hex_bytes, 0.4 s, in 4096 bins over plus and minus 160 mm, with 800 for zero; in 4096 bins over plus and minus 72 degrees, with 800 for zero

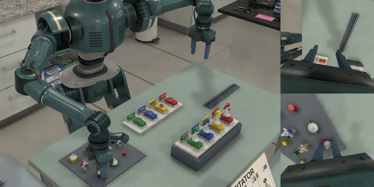R -120 925 920, 0 100 0, 44 0 -90, 26. L 277 759 1488, 0 100 -1, 73 0 -68, 60. Base. Camera 946, 1 55 84, 100 -1 0

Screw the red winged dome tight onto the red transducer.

83C7E174D8027FF7D3DBB800800800800800800735800800800
